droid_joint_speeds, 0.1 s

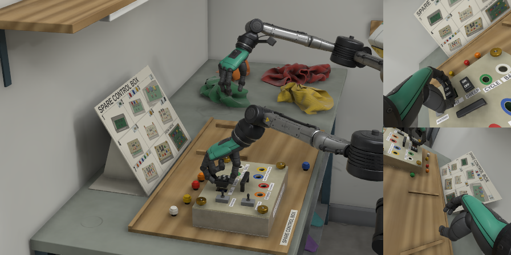R joints 109 39 -78 62 107 -76 -35, 662 -198 185, 0 -1 -100, 54 84 -1, 37, tips 15 21 124, 23 72 125, 6 73 125, -10 40 66, -21 39 60. L joints 134 70 -118 110 75 -60 45, 568 298 108, -1 0 -100, -100 -1 1, 34, tips 15 -22 124, 24 -71 125, 7 -71 125, -10 -43 56, -22 -42 51. Torso joints 170. Base. Camera 162 1782 898, 29 -88 -38, -95 -31 -2

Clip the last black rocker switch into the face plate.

[0.00, 0.00, 0.00, 0.01, 0.00, 0.00, 0.01, 0.62, 0.000, 0.000, 0.000, 0.000, 0.000, 0.000, 0.000, 0.000, 0.000, 0.000, 0.000, 0.000, 0.000, 0.000, 0.000, -0.05, 0.07, -0.01, 0.01, -0.03, 0.08, 0.07, 0.81, 0.000, 0.000, 0.000, 0.000, 0.000, 0.000, 0.000, 0.000, 0.000, 0.000, 0.000, 0.000, 0.000, 0.000, 0.000, 0.000, 0.000, 0.000, 0.00]
